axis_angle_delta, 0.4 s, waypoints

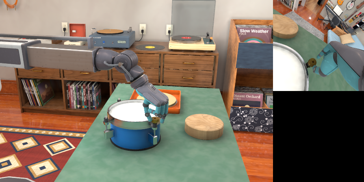R 749 -471 145, -1 1 -100, 81 -59 -1, 12, tips 14 24 122, 15 67 122, 6 36 86, -9 31 78, -19 32 70. Base. Camera 449 -1343 592, 24 91 -35, 97 -25 0

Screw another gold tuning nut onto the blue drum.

position: 1.4 3.3 0.1; rotation: -0.55 -0.84 0.02 0.2; gripper: 1.2; thumb: 0.3 0.2 0.0; index: 0.0 0.2 0.1; middle: 0.0 0.0 -0.1; ring: 0.0 0.0 -0.1; little: 0.1 0.0 0.0
base: 0.0 0.0 0.0
